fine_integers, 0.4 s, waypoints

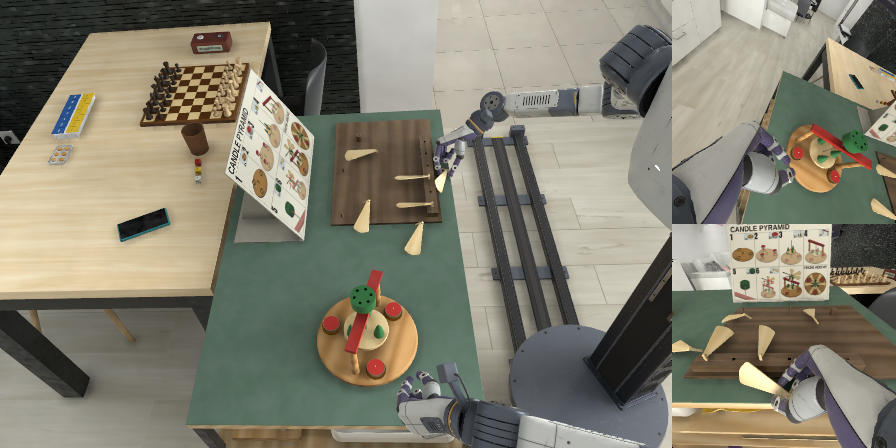R 230 -563 14, 38 48 -79, 79 -61 1, 7, tips 15 31 125, 16 62 126, 6 43 74, -10 40 66, -21 39 60. L 621 37 194, -28 -77 -57, -91 3 41, 0, tips 15 -37 124, 16 -57 126, 6 -44 74, -10 -40 66, -22 -39 59. Base. Camera 810 367 1084, -16 -62 -77, -94 34 -9
22993,-56344,1393,-24530,-12017,-8467,656,1484,3097,12467,1558,6186,12558,641,4319,7421,-983,3983,6621,-2123,3905,5970,62081,3748,19387,16863,-14228,3937,0,1522,-3663,12448,1620,-5738,12584,604,-4363,7379,-985,-4025,6592,-2163,-3876,5938,0,0,0

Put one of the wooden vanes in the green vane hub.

23022,-56368,1367,-24465,-11941,-8496,0,1482,3692,12467,1528,5695,12551,629,4316,7472,-993,3996,6674,-2093,3886,5912,62058,3677,19450,16865,-14229,3934,61,1513,-3667,12449,1599,-5725,12579,578,-4339,7343,-991,-4021,6542,-2141,-3873,5935,-11,-38,-2
